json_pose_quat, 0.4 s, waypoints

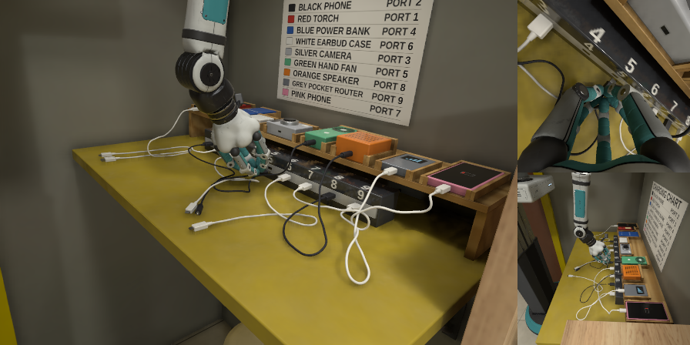R 521 -100 41, 57 1 -82, -19 -97 -15, 9, tips 0 -13 148, 10 -3 147, 8 10 147, -7 10 148, -11 -4 147. Base. Camera 27 -681 300, 62 71 -34, 77 -64 5
{"arm": {"position": [0.521, -0.100, 0.041], "rotation": [0.041, -0.947, 0.115, -0.298], "gripper": 0.009, "thumb": [0.000, -0.013, 0.148], "index": [0.010, -0.003, 0.147], "middle": [0.008, 0.010, 0.147], "ring": [-0.007, 0.010, 0.148], "little": [-0.011, -0.004, 0.147]}, "base": [0.000, 0.000, 0.000]}

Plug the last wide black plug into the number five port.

{"arm": {"position": [0.523, -0.100, 0.041], "rotation": [0.041, -0.947, 0.114, -0.296], "gripper": 0.000, "thumb": [0.000, -0.010, 0.147], "index": [0.010, -0.003, 0.146], "middle": [0.006, 0.008, 0.146], "ring": [-0.005, 0.006, 0.145], "little": [-0.010, -0.004, 0.146]}}
